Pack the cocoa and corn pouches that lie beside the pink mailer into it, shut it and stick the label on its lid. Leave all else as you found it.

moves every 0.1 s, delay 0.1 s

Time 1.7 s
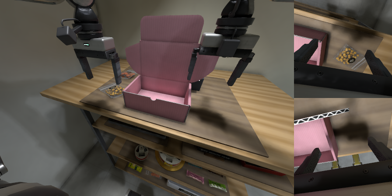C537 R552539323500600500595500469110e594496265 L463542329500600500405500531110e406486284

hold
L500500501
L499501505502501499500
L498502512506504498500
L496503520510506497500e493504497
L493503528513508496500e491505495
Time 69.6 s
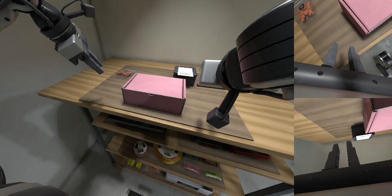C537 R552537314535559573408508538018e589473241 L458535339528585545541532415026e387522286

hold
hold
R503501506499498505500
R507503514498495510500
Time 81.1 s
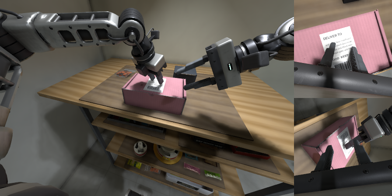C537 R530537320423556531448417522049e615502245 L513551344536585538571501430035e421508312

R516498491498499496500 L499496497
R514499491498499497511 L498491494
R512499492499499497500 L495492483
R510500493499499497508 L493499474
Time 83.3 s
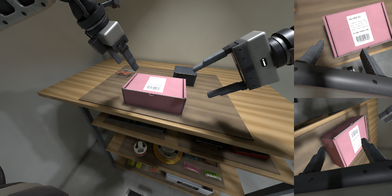C537 R541536313429565527440424524082e618501238 L482530337537585538571501430085e398511296

hold
hold
hold
hold
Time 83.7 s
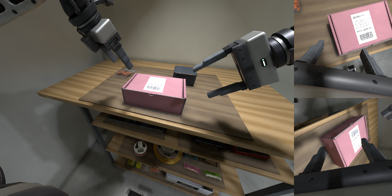C537 R541536313429565527440424524082e618501238 L480530337537585538571501430085e397511295

hold
hold
hold
hold
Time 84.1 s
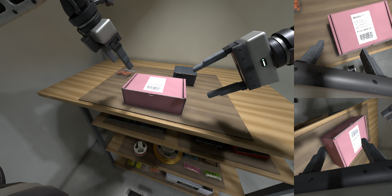C537 R541536313429565527440424524082e618501238 L480530337536585538571501430085e397511295

hold
hold
hold
hold
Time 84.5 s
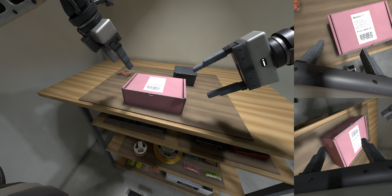C537 R541536313429565527440424524082e618501238 L480530337536585538571501430085e397511295

done
